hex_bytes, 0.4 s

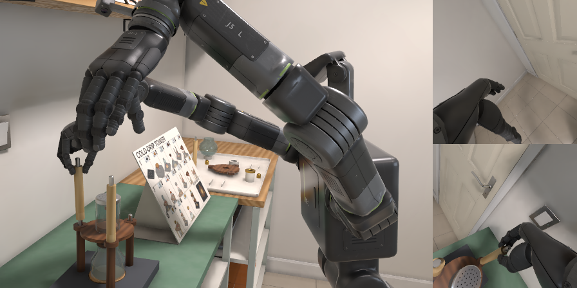R -299 309 987, -5 100 -1, -97 -5 -25, 11, tips 14 32 124, 24 59 126, 6 58 125, -10 43 56, -22 42 51. L -131 130 585, 0 100 0, 44 0 90, 96, tips 15 12 123, 21 -106 124, 4 -106 125, -13 -107 122, -28 -104 102. Base. Camera 597, 1 23 97, 100 -6 0

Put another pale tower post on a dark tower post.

7FF7F886B800800800FFF800800800800800800800800800800800800800800800800800800800800800000800800800800800800800800800800800800800800800800800800
